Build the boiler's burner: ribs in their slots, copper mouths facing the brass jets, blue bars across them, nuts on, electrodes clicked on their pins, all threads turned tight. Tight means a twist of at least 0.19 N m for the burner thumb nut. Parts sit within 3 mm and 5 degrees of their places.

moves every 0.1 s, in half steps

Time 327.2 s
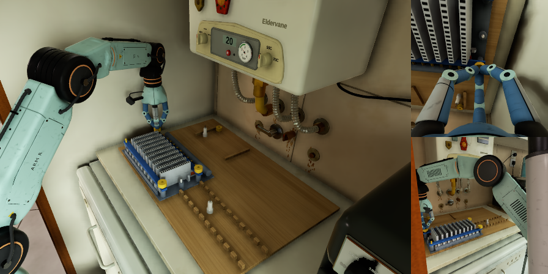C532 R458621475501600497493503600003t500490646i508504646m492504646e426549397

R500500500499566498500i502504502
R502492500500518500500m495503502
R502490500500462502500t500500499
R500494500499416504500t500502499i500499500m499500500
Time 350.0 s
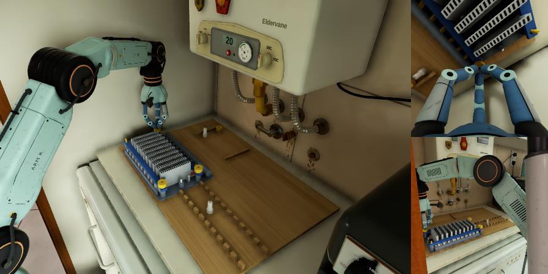C532 R458620475501600496409502542006t500489646i509506647m490505647e426549397

R500500500501390504500
R500500500499390504500
R500500500499392504500
R500504500499402504500
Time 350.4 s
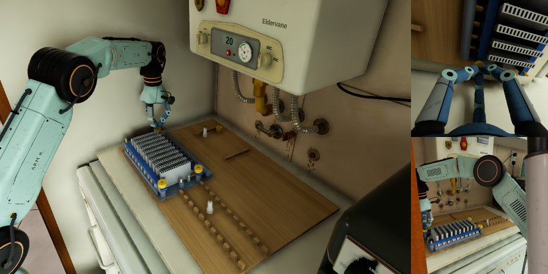C532 R458620475501600497404500471006t500489646i509506647m490505647e426549397

R500512500500442502500
R500520500500490500500
R500514500500546498500
R502514500501590496500
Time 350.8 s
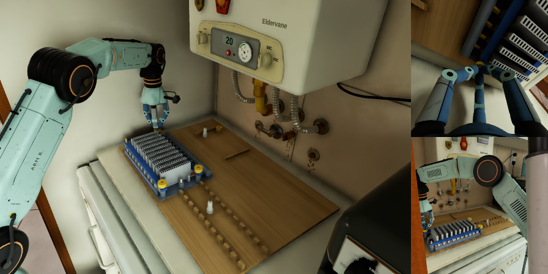C532 R458622475501600497413499451005t500489646i509505647m491505646e426549397

R502514500499610496500m500501500
R502514500499610498500
R502512500499612498500
R500512500499612496500t500500501
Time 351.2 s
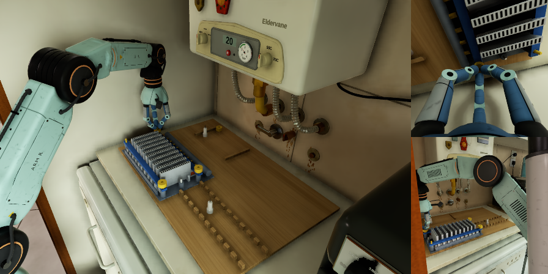C532 R458622475501600497402501519005t500489646i509505647m491505646e427549397

R500512500499612496500m500500501
R502512500499612496500
R502512500499612496500
R500512500499612496500i499500500m499500501
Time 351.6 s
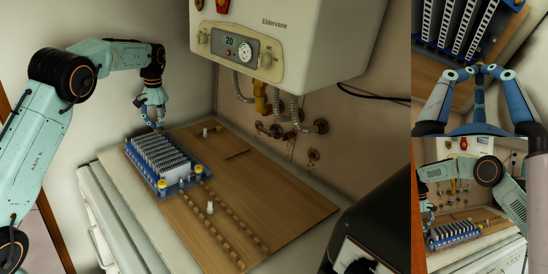C532 R458622475501600497456503590005t500490647i510505646m492505646e427549397

R500512498501612496500
R502510499500602498500
R500500498498564500500
R500492500498512500500i499501500m498500501
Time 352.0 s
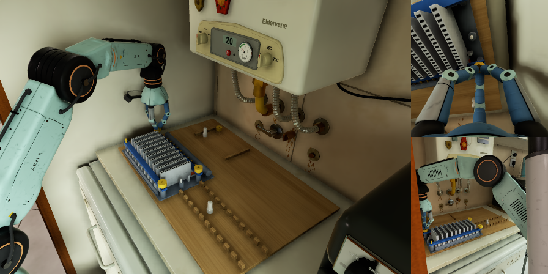C532 R458622475501600497521503598005t500490647i509505646m492506647e427549397

R500490500500454500500
R500494500500412502500m499500500
R500498500499394504500m500500499
R500500500499390504500i501500500
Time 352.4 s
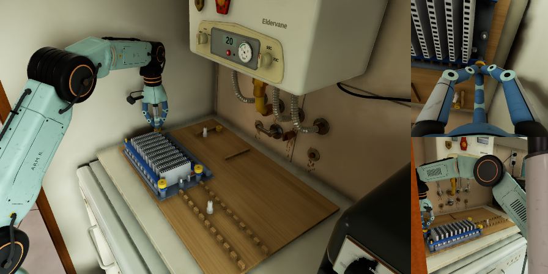C532 R458620475501600497468503595005t500490647i508506646m490505647e426549397

R500500500499392504500
R500500500499392504500
R500500500499390504500
R500500500499390504500
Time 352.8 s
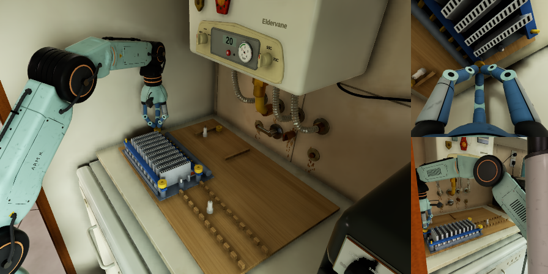C532 R458620475501600497414502550006t500490647i509506646m491505646e426549397

R500500500499390504500
R500500500501392504500
R500500500501392504500
R500504500499402504500
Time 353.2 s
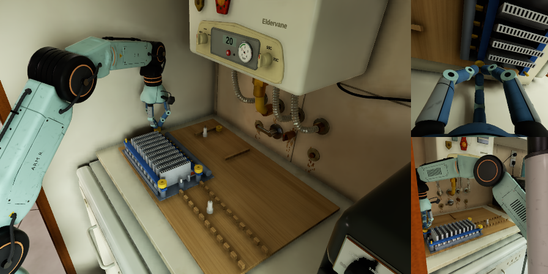C532 R458620475501600497408500461006t500490647i509506646m491505646e426549397

R500514500500442502500
R500520500500490500500
R500514500500546498500
R500514498499590498500t500499500
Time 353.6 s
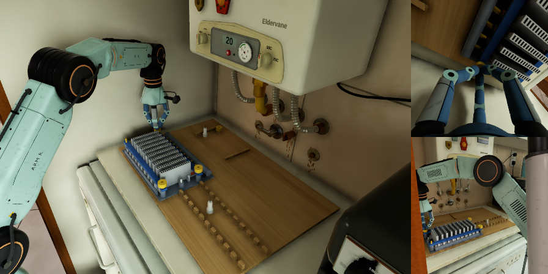C532 R458622475501600498413500451005t500491646i509506646m491506646e427549397

R500512498499608498500
R500512498499612498500t500498501
R499512498499612496500m500500501
R499512498499612498500t500498501i500500501
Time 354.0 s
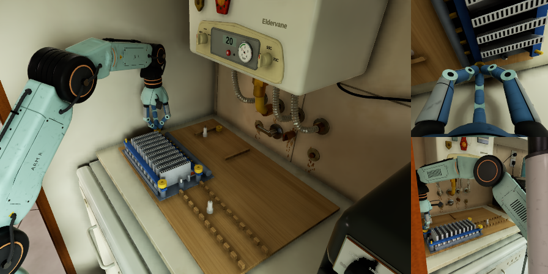C532 R458622475502600498404502529005t500490646i509505646m491505646e426549397

R500512498499610498500
R500512498499612498500t500498501m500500502
R500512500499612496500
R500512500499614496500
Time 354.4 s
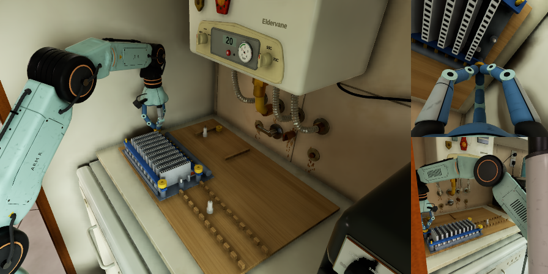C532 R458622475501600497455503589004t500489647i510504646m493505646e426549397

R500512500499614498500
R500512500499602498500i499503501m497500501
R500512500499562498500
R500512498500522500500i499504501m496500501
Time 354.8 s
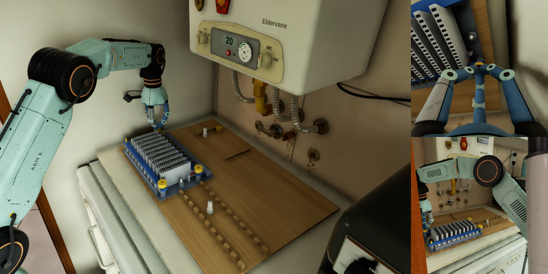C532 R458622475501600497518503598004t500489647i509503646m493505646e426549397

hold
Ri500504501m496500501
R502510500
R502500500i500505502m496499502
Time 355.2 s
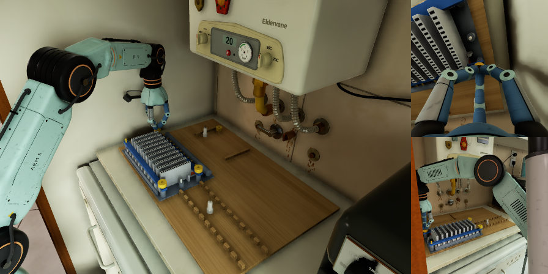C532 R458622475501600498522502598004t500489647i508504646m492506646e426549396

R502490500498492500500t500499501m496499502
R502490500498452501500i501503501
R500496500499412504500t500501499i501499499m501500499
R500500500501394504500t500501499i500497499m502501499
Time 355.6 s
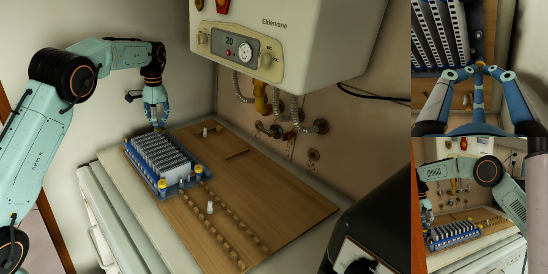C532 R458621475501600496498504600008t500488647i509508648m488505648e427549397

R500500500501390504500i500497499m502501499
R500500500499392504500
R500500500500390502500
R500500500500392502500
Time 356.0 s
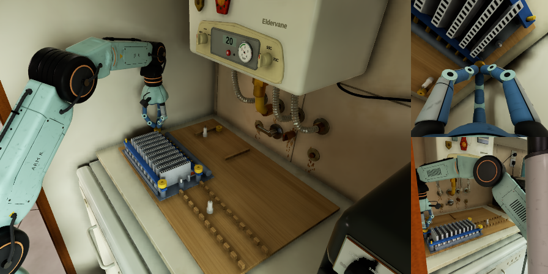C532 R458621475501600497419503559006t500489646i509505647m490505647e426549397

R500500500499392504500
R500500500499390504500
R500500500499392504500
R500500500499390504500
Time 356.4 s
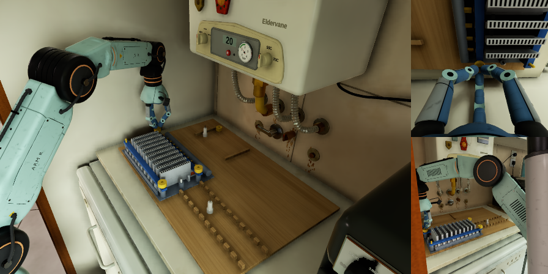C532 R458621475501600497402500482006t500489646i509505647m491505647e426549397

R500502500501400504500
R500512500501440502500
R500520500500490500500
R500516500499546498500
